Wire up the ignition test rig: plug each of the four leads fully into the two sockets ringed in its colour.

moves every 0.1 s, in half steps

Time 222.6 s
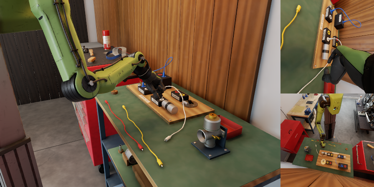C522 R519600472549580466527523593010t517529606i518565608m506543574r490540566e452558405

R500500503 B500500548
B500500560
R499500506 B500500565
B500500563
B500500555
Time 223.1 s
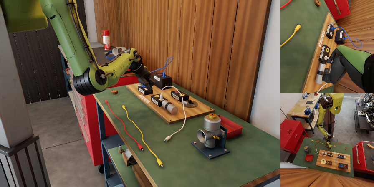C522 R509601499555580477508523597010t517529606i518565608m506543574r490540566e457558419

B500500539
R500500497 B500500520
hold
R500500497
hold
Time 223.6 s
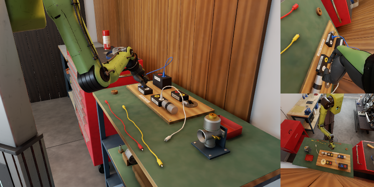C522 R504601508557580481500523597010t517529606i518565608m506543574r490540566e458558425

hold
hold
R507500484498508501500
R517502465495518504500
R526504450494528505500
